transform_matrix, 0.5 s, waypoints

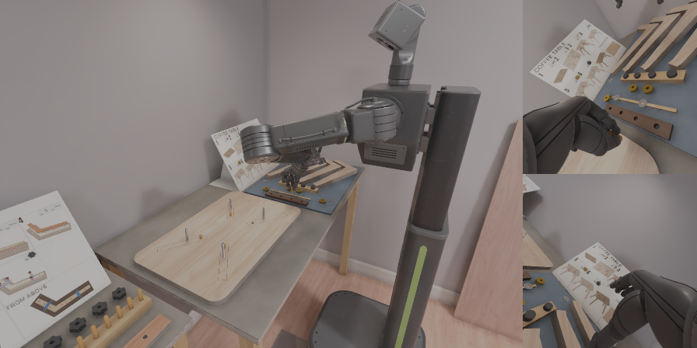R 419 -282 188, 49 15 -86, 82 25 52, 81, tips 13 -10 103, 18 89 104, 3 90 105, -11 90 102, -24 88 86. L 375 11 107, 0 -1 -100, -88 48 -1, 1, tips 13 -32 104, 20 -44 105, 4 -47 105, -8 -35 48, -18 -34 44. Base. Camera -43 958 605, 47 -79 -39, -86 -51 -1
right matrix: -0.292 0.818 0.495 0.419 0.956 0.248 0.155 -0.282 0.004 0.518 -0.855 0.188; gripper: 0.081; thumb: 0.013 -0.010 0.103; index: 0.018 0.089 0.104; middle: 0.003 0.090 0.105; ring: -0.011 0.090 0.102; little: -0.024 0.088 0.086
left matrix: -0.477 -0.879 0.002 0.375 -0.879 0.477 -0.010 0.011 0.007 -0.007 -1.000 0.107; gripper: 0.001; thumb: 0.013 -0.032 0.104; index: 0.020 -0.044 0.105; middle: 0.004 -0.047 0.105; ring: -0.008 -0.035 0.048; little: -0.018 -0.034 0.044
base: 0.000 0.000 0.000

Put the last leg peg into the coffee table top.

right matrix: -0.291 0.818 0.495 0.419 0.957 0.248 0.154 -0.281 0.003 0.518 -0.855 0.189
left matrix: -0.449 -0.894 0.001 0.432 -0.894 0.449 0.005 0.153 -0.005 0.001 -1.000 0.108; gripper: 0.000; thumb: 0.014 -0.040 0.101; index: 0.019 -0.040 0.104; middle: 0.004 -0.042 0.103; ring: -0.009 -0.036 0.047; little: -0.018 -0.035 0.043
